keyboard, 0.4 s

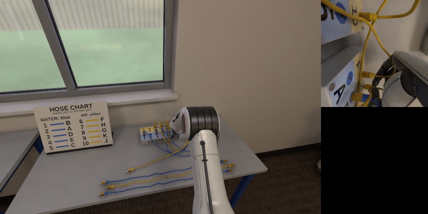R 228 704 872, 73 56 39, -39 -12 91, 0, tips 21 53 155, 26 79 159, 9 64 89, -15 61 79, -31 59 72. Base. Camera 775, 0 56 83, 100 0 0

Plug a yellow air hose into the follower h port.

> f6 s2 i1 l1
